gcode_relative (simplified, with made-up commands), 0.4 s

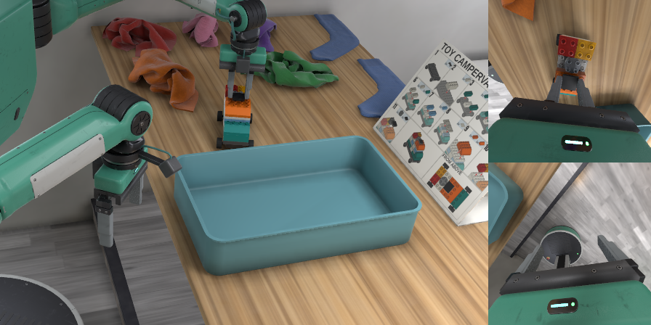R 505 -204 227, 0 0 -100, 0 -100 0, 110. L 527 467 126, 1 -3 -100, 95 30 0, 31. Base. Camera 891 -1080 1025, -17 80 -57, 96 27 10

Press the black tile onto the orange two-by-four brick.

T2 G91 G1 X1.3 Y-0.3 Z-1.8 A0.0 B0.0 C0.0 S20.7
